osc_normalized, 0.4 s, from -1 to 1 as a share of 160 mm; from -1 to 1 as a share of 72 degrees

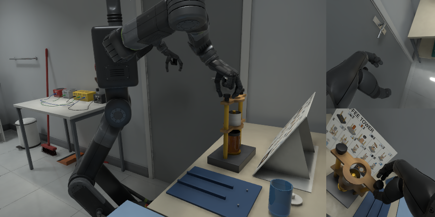R 402 -263 309, 0 0 -100, 83 -56 0, 33, tips 14 23 124, 24 71 125, 6 72 125, -10 41 60, -22 40 55. L 324 427 344, 0 0 -100, -100 -10 0, 70, tips 15 -4 124, 24 -89 126, 6 -90 126, -10 -40 66, -22 -39 59. Base. Camera 41 -1089 503, 12 96 -27, 99 -14 -5

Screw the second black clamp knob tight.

[-0.006, -0.005, -0.004, 0.001, 0.001, 0.561, 0.29, 0.000, 0.000, 0.000, 0.000, 0.000, 0.000, 0.000, 0.000, 0.000, 0.000, -0.004, 0.032, 0.006, -0.005, 0.017, -0.002, -0.005, 0.003, 0.000, 0.000, 0.000, -0.47, 0.000, 0.000, 0.000, 0.000, 0.000, 0.000, 0.000, 0.000, 0.000, 0.000, 0.000, 0.000, 0.000, 0.000, 0.000, 0.000, 0.000, 0.000]
